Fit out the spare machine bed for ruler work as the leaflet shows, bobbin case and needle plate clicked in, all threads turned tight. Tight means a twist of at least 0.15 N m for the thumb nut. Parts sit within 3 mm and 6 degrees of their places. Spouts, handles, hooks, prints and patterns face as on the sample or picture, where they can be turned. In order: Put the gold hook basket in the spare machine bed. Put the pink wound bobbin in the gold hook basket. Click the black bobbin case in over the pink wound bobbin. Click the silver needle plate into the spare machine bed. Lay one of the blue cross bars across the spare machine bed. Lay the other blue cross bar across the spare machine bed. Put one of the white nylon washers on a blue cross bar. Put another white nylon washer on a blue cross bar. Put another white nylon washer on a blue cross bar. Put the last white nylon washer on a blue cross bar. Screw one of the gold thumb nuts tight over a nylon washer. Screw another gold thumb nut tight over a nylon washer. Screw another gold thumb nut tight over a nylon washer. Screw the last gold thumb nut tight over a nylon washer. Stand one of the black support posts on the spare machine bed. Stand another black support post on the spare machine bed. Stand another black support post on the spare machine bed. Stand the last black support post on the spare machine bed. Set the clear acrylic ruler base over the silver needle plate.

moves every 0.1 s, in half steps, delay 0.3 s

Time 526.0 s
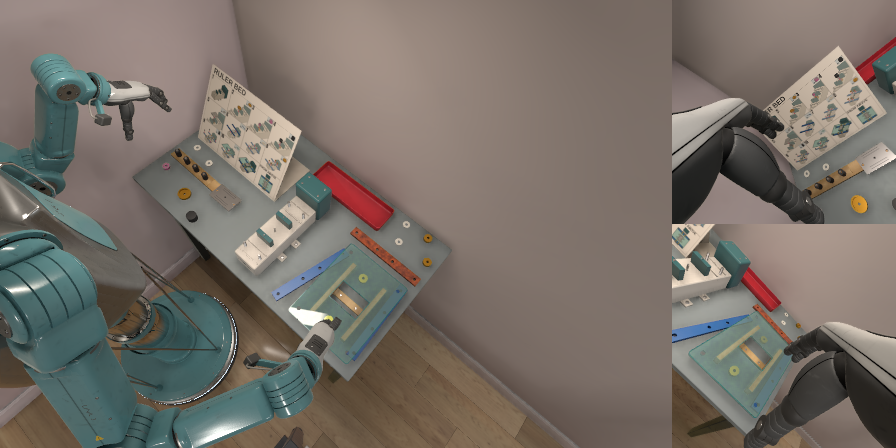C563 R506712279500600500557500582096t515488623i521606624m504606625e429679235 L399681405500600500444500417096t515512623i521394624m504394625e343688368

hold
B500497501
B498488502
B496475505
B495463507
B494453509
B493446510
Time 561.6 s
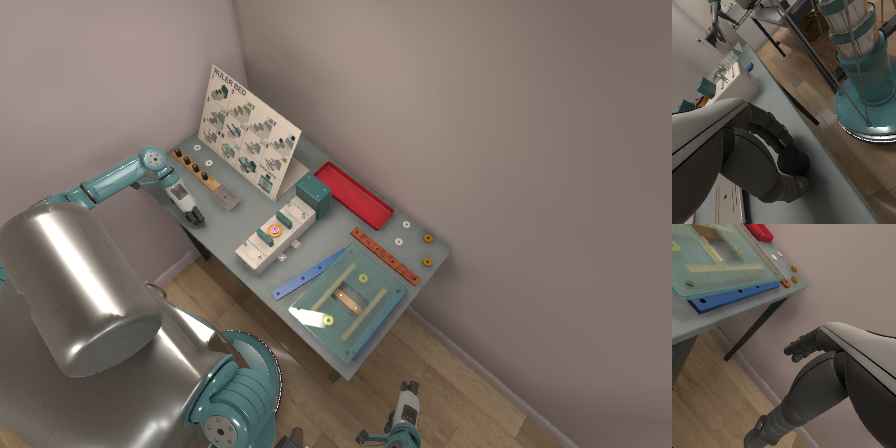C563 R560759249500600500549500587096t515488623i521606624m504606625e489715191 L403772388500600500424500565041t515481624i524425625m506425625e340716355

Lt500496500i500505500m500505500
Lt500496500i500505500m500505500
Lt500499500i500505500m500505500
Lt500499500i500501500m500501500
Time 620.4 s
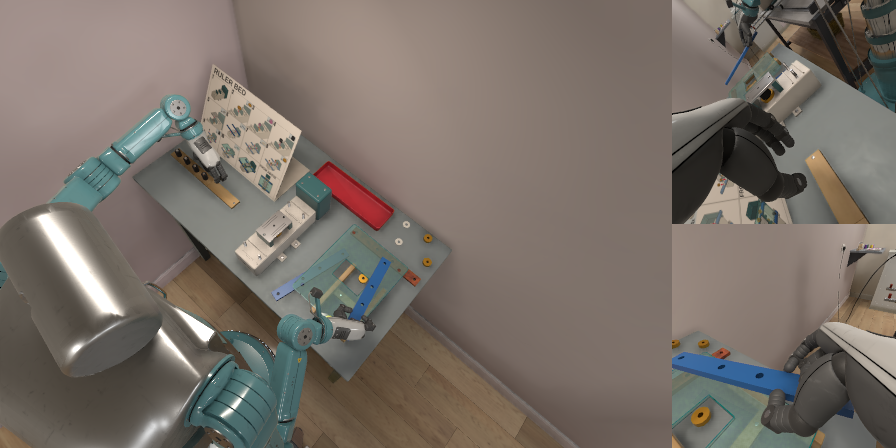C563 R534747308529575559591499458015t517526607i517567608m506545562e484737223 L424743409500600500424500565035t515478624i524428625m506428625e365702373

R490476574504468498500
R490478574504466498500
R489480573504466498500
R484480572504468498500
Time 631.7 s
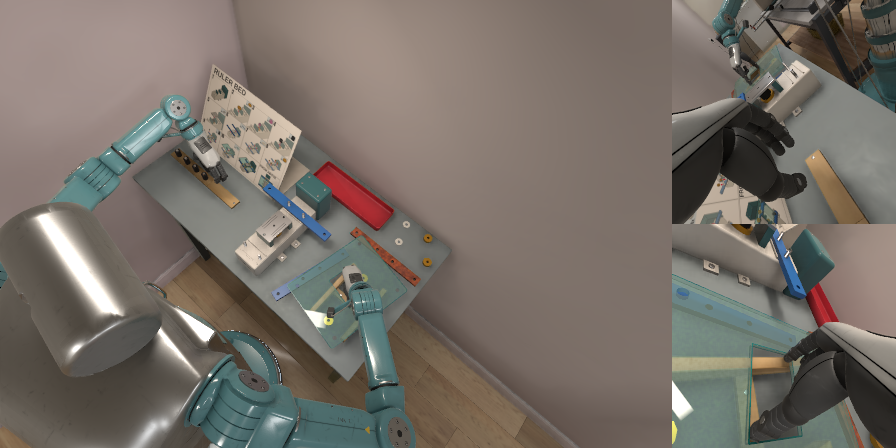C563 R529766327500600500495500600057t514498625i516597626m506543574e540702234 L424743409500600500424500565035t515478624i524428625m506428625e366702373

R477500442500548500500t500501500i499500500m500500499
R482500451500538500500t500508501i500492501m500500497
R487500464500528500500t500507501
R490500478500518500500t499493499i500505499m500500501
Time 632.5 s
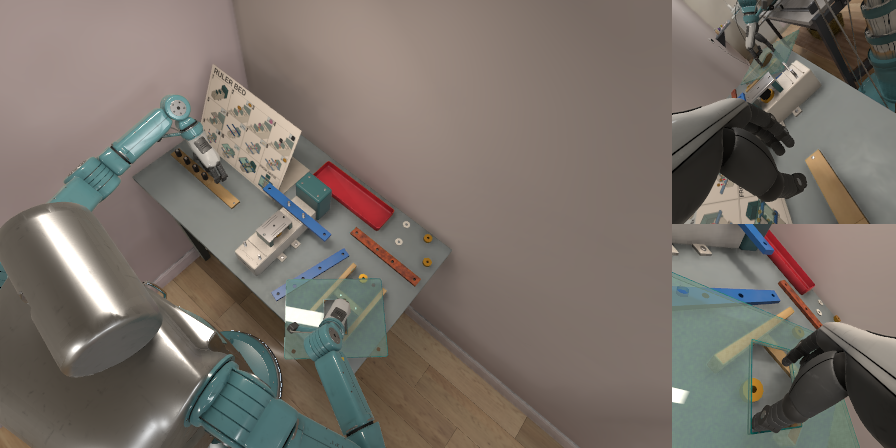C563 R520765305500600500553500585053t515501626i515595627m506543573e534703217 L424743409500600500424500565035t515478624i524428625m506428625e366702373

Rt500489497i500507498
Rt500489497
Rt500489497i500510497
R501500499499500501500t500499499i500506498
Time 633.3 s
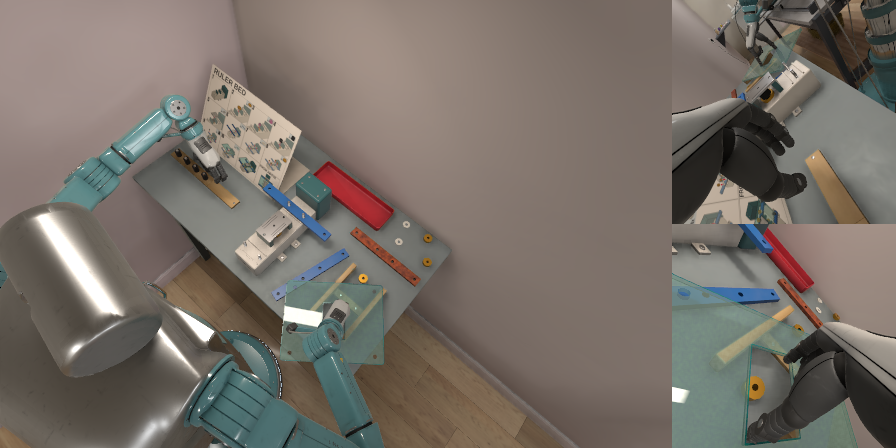C563 R520765305499600499553501585058t516497624i515596627m506543574e534702217 L424743409500600500424500565035t515478624i524428625m506428625e366702373

Rt501511486i501488483
Rt500506492i501489484
Rt500504497i501492491
Rt500503498i500497497
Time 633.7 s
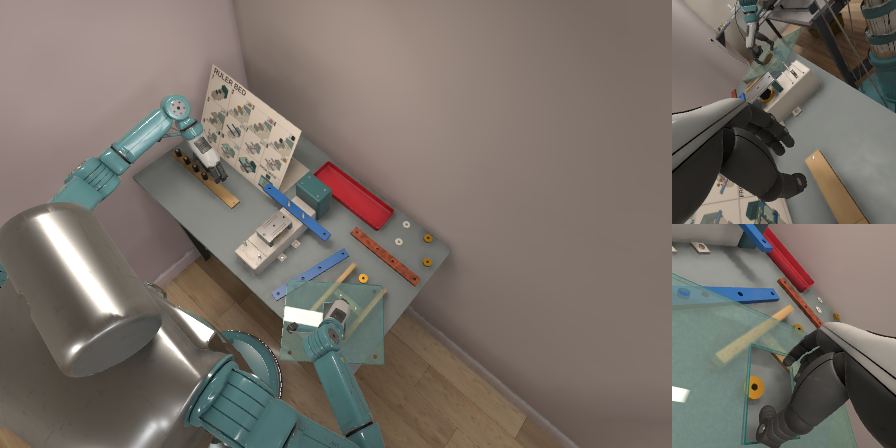C563 R520765305499600499553501585033t516514610i515582617m506543574e534702217 L424743409500600500424500565035t515478624i524428625m506428625e366702373

Rt500506498i500495498
R499498501t501513497i502489496m500500497
R499484501500498500500t500501500i500498500m500501500
R499472504500494500500t500496501i499504502m500500501
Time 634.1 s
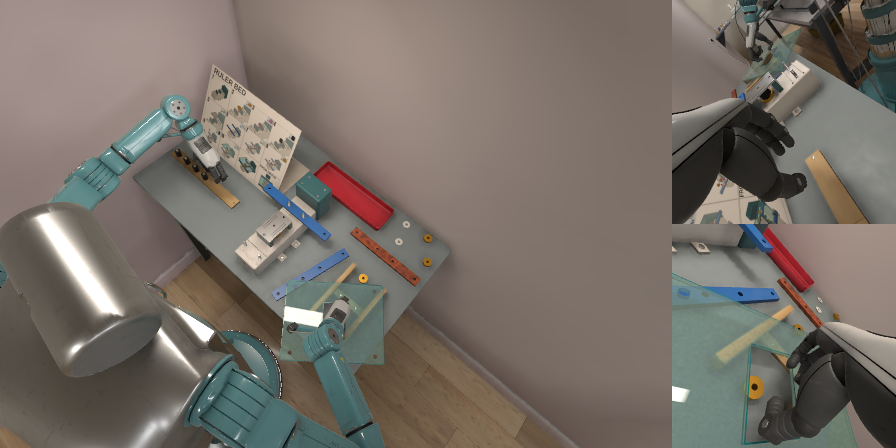C563 R520765305499600499553501585024t516519606i516574607m506543574e534702217 L424743409500600500424500565035t515478624i524428625m506428625e366702373

R497472519501482501500
R494480537502470504500
R492490554502458507500t500499500i500501500
R488498564503450508500
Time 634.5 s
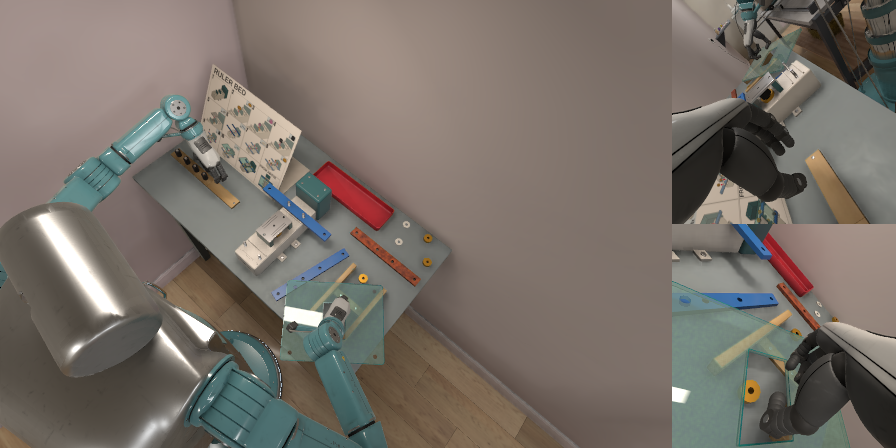C563 R520762306499600499550501587022t516521606i517573607m506544574e535701217 L424743409500600500424500565035t515478624i524428625m506428625e366702373

R488502570503448508500
R487504572503448508500
R487504572502446507500
R487506572500446508500
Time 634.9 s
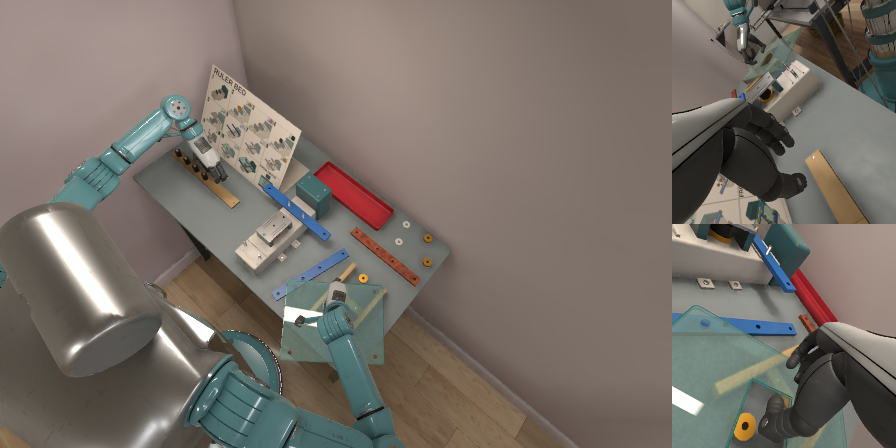C563 R518760317494600500520501598024t516519606i516575608m506543574e538701223 L424743409500600500424500565035t515478624i524428625m506428625e366702373

R487508572500446508500
R487510569499448507500
R488508564499452507500
R489508557499456507500
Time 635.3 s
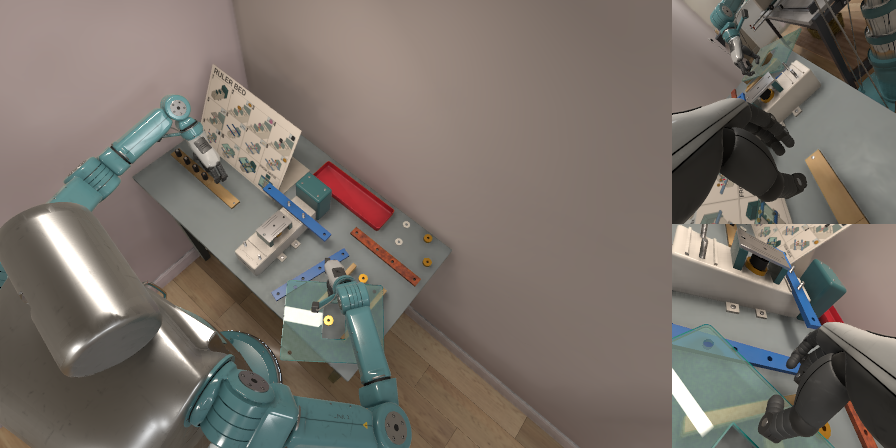C563 R515761333489599497482501598024t516519606i516575608m506543574e539705238 L424743409500600500424500565035t515478624i524428625m506428625e366702373

R490506544499466504500
R493504532499476501500
R497502516500488500500
hold
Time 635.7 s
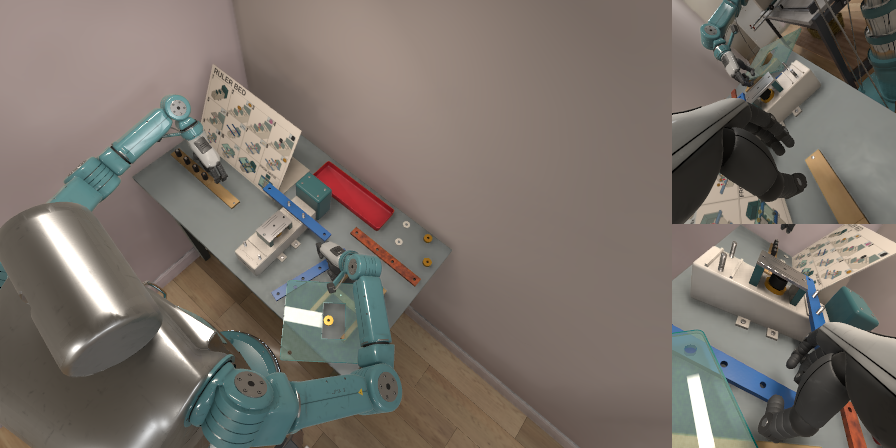C563 R512763346485599491448500585024t516519606i516575608m506543574e536709261 L424743409500600500424500565035t515478624i524428625m506428625e366702373

hold
hold
R500500500500500500500
R501504501
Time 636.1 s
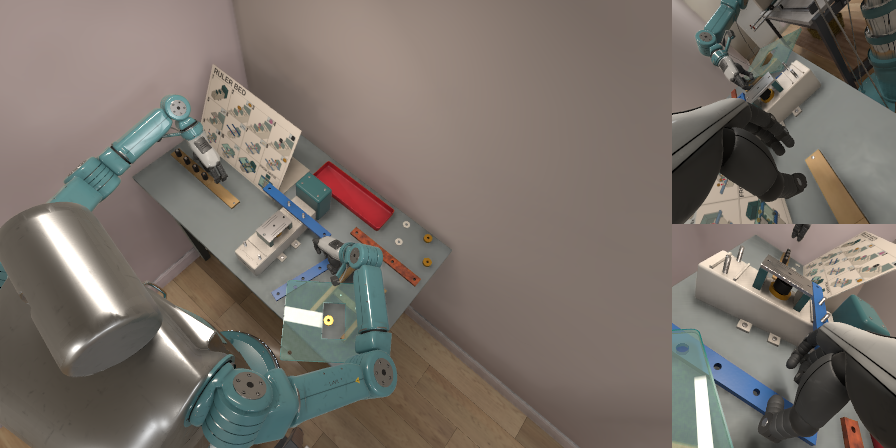C563 R511763348486598490443500582024t516519606i516575608m506543574e535710264 L424743409500600500424500565035t515478624i524428625m506428625e366702373

R507518504
R509532505
R506542505
R501544501
R499544499
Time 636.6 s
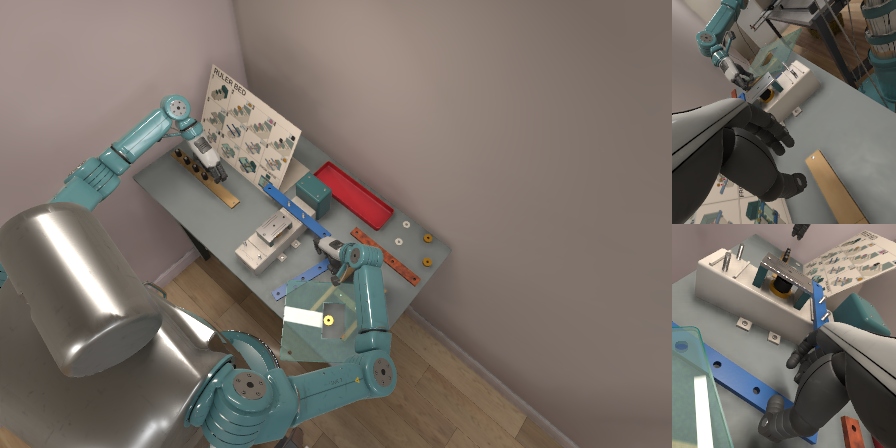C563 R512766349486598490443500582024t516519606i516575608m506543574e534711265 L424743409500600500424500565035t515478624i524428625m506428625e366702373

R496542496
R496534496
R494524497
R497512500
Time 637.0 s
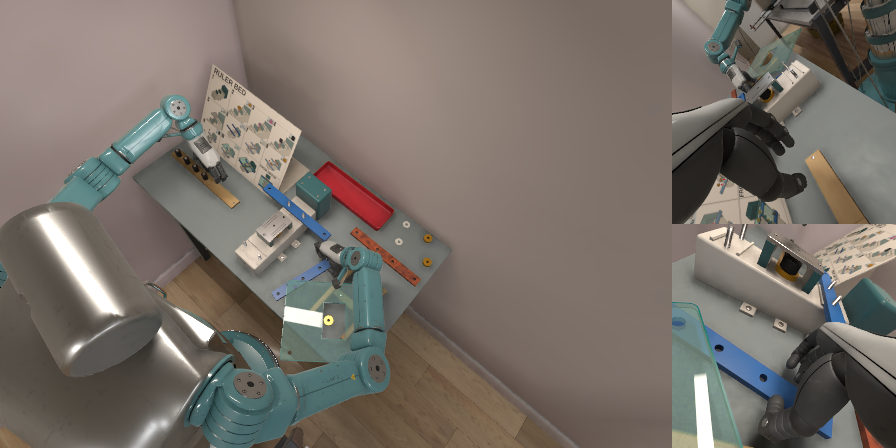C563 R512775349485598490443500582024t516519606i516575608m506543574e531714266 L424743409500600500424500565035t515478624i524428625m506428625e366702373

R499510499
hold
hold
Rt500503500i500497500
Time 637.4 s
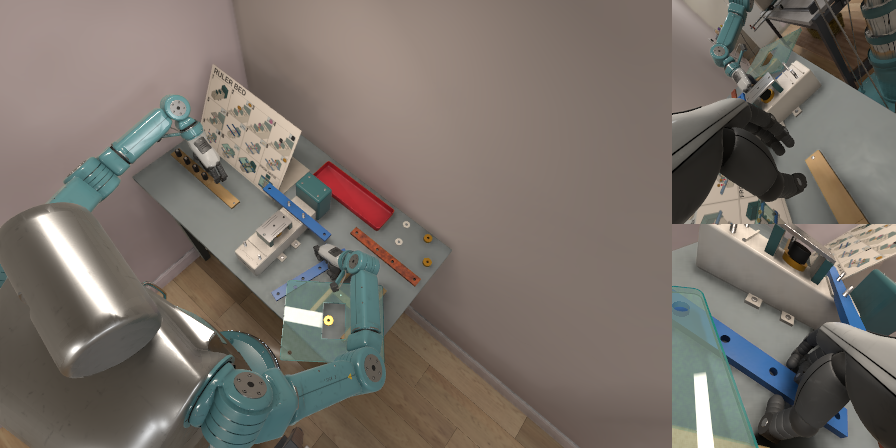C563 R512778349486599491444500583024t517519606i517574607m506543574e530715266 L424743409500600500424500565035t515478624i524428625m506428625e366702373

Rt500505500i500495500
hold
Ri501495500
Ri501495501
hold
Rt500504501i500501500
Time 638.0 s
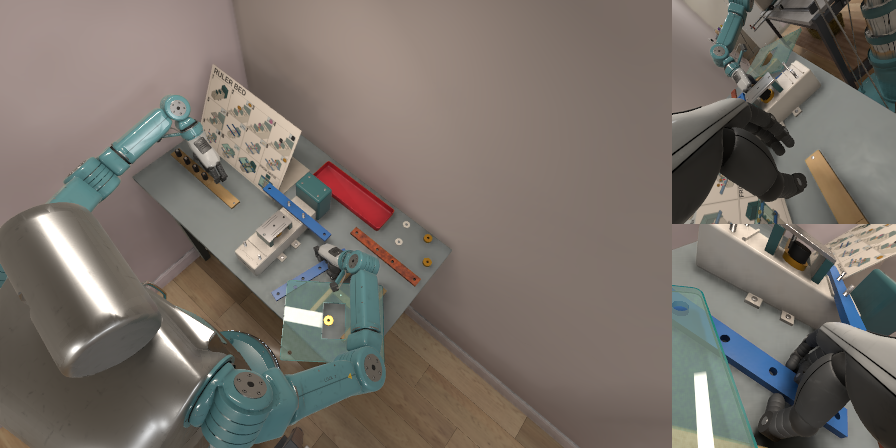C563 R512778349486599490444500583021t517521606i517570607m506543574e530715266 L424743409500600500424500565035t515478624i524428625m506428625e366702373

Rt500503500i500496499m500500499
Rt501512497i502488495m500500497
Rt502519494i504481490
Rt502520492i504480488m500500497
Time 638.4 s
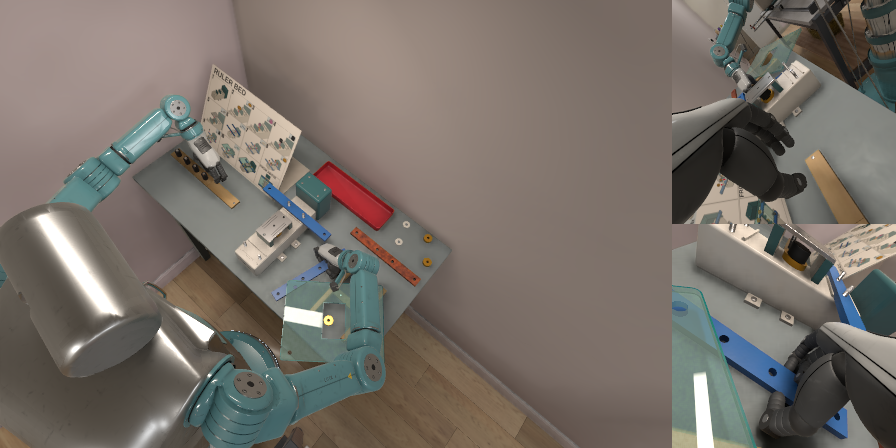C563 R512778349486599491444500583017t517523606i518567608m506543574e530715267 L424743409500600500424500565035t515478624i524428625m506428625e366702373

Rt501522492i502478488m500500497
Rm500500497
Rt503522491m500500497
R499510499500502500500m500500497
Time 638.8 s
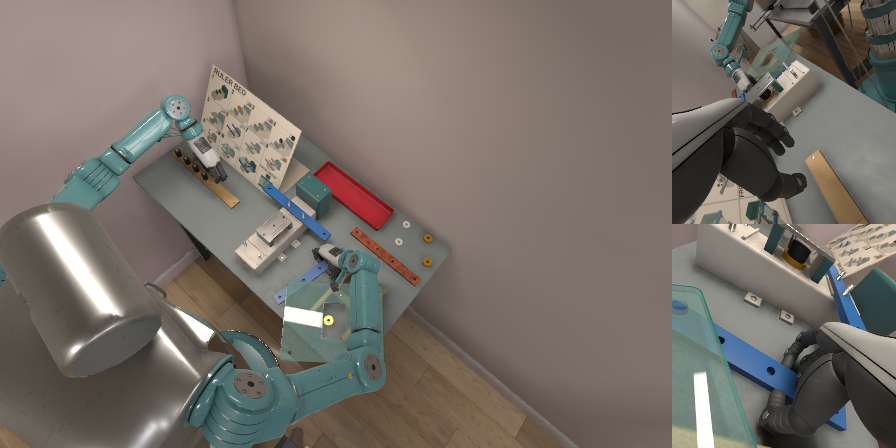C563 R512778349486599490444500583015t518525606i523566608m506543571e530715266 L424743409500600500424500565035t515478624i524428625m506428625e366702373

R500508497500508500500
R500504497499516501500i503477487m500500497
R500500497499522501500
R500496497500526500500e510496477
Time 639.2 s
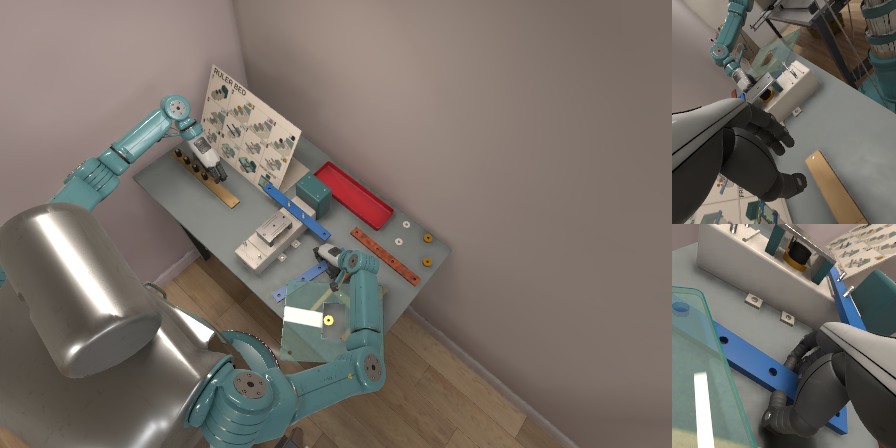C563 R512778349486599491444500583015t516525606i519567608m506544567e530715266 L424743409500600500424500565035t515478624i524428625m506428625e366702373

R500496497500526500500m500501498
R500496500500526500500
R501496501501526501500t503518492i501481489m500501498
R500496500500524503500t503514494i501485491m500501498
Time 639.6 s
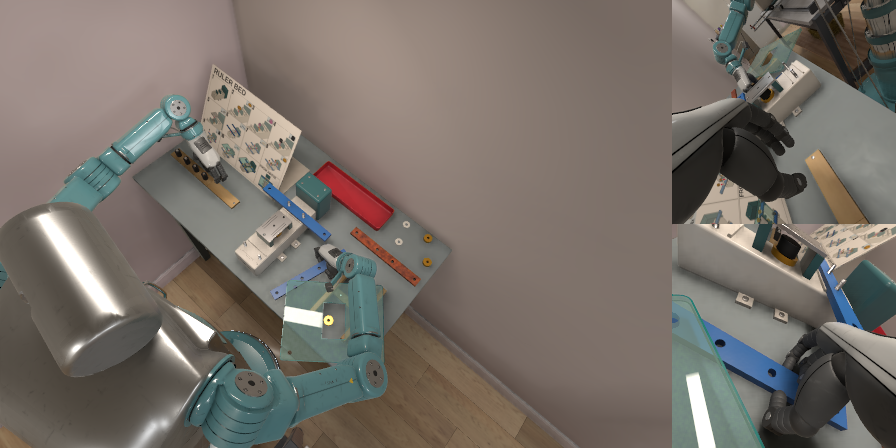C563 R512778349485598492456500590014t516525607i520566609m506544565e531715263 L424743409500600500424500565035t515478624i524428625m506428625e366702373

R497490500495514512500t503510496i501488494
R496482499493504520500i502489494
R493478499494500522500t500511495i501488493
R491474498495500520500t500510495i501489494m500500501
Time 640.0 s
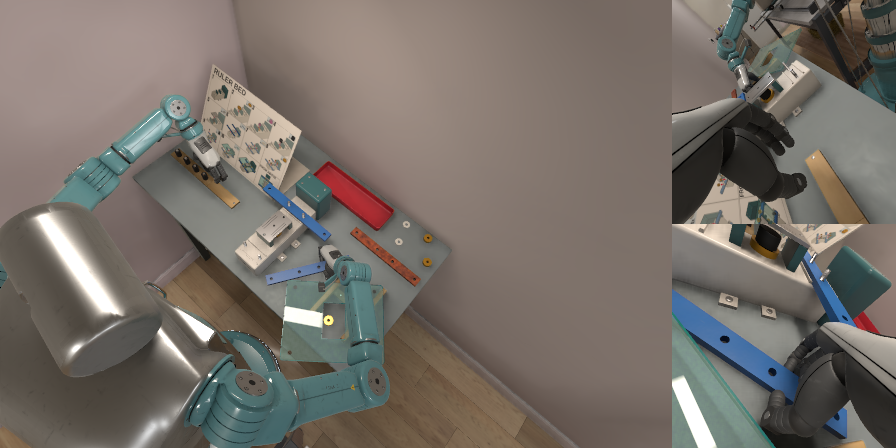C563 R512777348482598495474500597015t518525607i518566609m506545562e532715259 L424743409500600500424500565035t515478624i524428625m506428625e366702373

R494470497t500511495i502488494
R499468499499500504500t500513494i503485492
R500466500t500516493i503483491
R500466500t501518492i504481490
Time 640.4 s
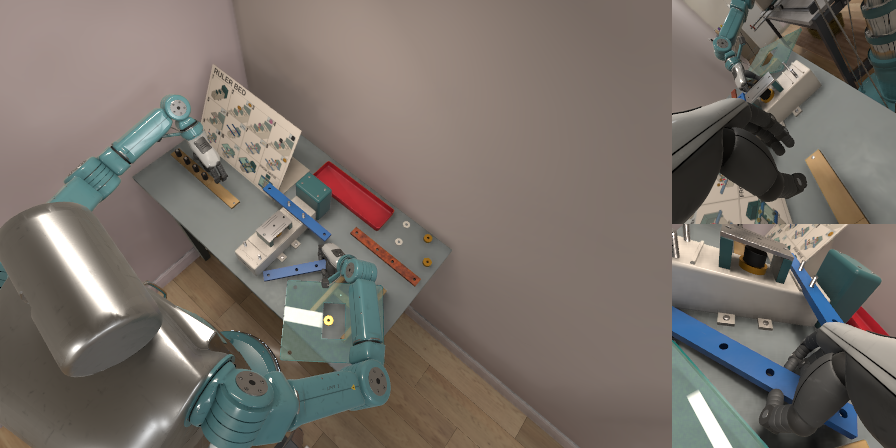C563 R510773348469595491475501597015t519525607i517566609m506545562e532714259 L424743409500600500424500565035t515478624i524428625m506428625e366702373

R500466500t501520490i504480488
R500466500t501522489i504478486
R501466501
R500466500
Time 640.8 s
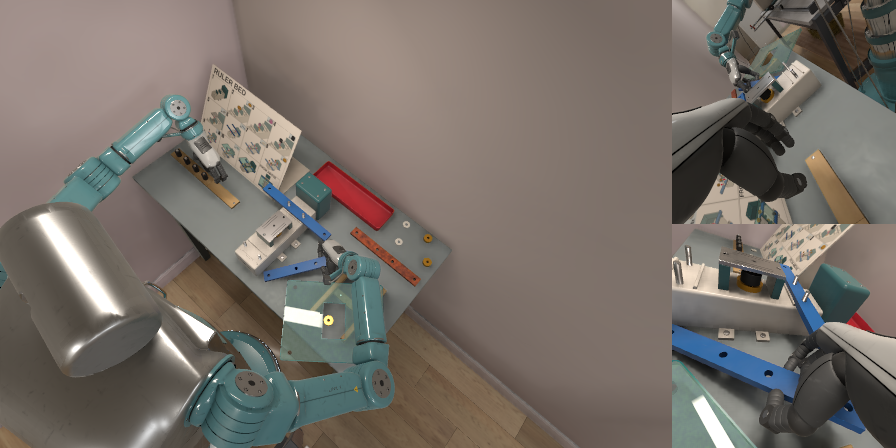C563 R509766348467594491475501597015t519525607i518566609m506545563e534712259 L424743409500600500424500565035t515478624i524428625m506428625e366702373

R500464500
R500464500
R500462500
R500464500
